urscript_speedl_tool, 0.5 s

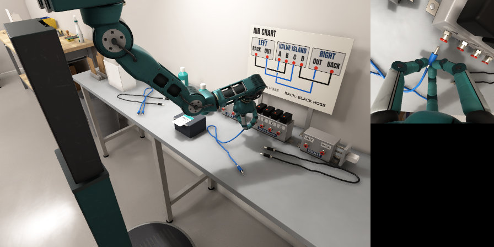R 237 656 935, 17 99 0, 61 -10 -79, 5, tips 0 -18 152, 7 4 150, -5 3 148. Base. Camera 1575, -4 55 83, 100 7 0

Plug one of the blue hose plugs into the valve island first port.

speedl(in_tool([0.027, 0.004, 0.002, 0.00, -0.02, 0.02]), a=5)
rq_move(236)
set_thumb([0.000, 0.000, 0.000])
set_index([0.000, 0.000, 0.000])
set_middle([0.000, 0.000, 0.000])
set_base([0.000, 0.000, 0.000])
